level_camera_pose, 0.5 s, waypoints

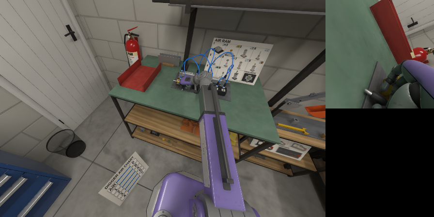R 165 562 692, 6 90 43, -91 -13 40, 9, tips 18 28 104, 18 68 105, 7 37 87, -9 31 79, -18 32 71. Base. Head 20 50. Camera 1396, 0 77 64, 100 0 0
R541640423506590543409487540009t500500500i500500500m500500500r500500500l500500500 B500500500 E500500

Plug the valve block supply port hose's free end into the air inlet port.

R541641424r500500499l500501500
